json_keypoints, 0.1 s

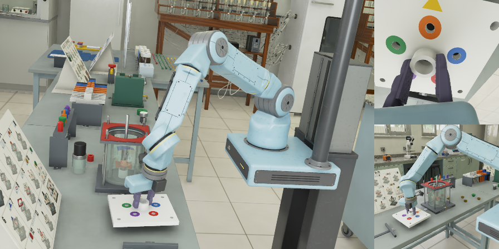R 522 350 836, 8 -16 -98, -88 -47 0, 33. Base. Camera 664 1474 1421, -19 -94 -29, -98 16 12
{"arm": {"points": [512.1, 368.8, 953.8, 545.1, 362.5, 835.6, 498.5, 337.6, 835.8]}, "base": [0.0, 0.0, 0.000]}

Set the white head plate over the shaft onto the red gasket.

{"arm": {"points": [511.5, 368.8, 959.8, 540.5, 360.3, 841.6, 502.5, 339.9, 841.6]}, "base": [0.0, 0.2, 0.000]}
